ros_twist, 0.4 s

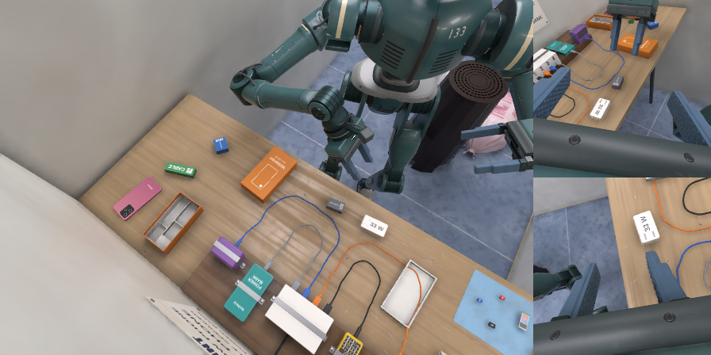R 431 -93 185, 24 58 -78, 92 -39 -1, 53. L 398 125 287, 15 -92 -37, -94 -2 -34, 110. Base. Camera 840 -217 891, -42 -14 -90, -23 97 -4

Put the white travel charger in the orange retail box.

right_twist: {linear: {x: 0.000, y: 0.000, z: 0.000}, angular: {x: 0.00, y: 0.00, z: 0.00}}
right_gripper: {position: 0.053}
left_twist: {linear: {x: 0.000, y: 0.000, z: 0.000}, angular: {x: 0.00, y: 0.00, z: 0.00}}
left_gripper: {position: 0.110}
cmd_vel: {linear: {x: 0.171, y: 0.017}, angular: {z: 0.264}}
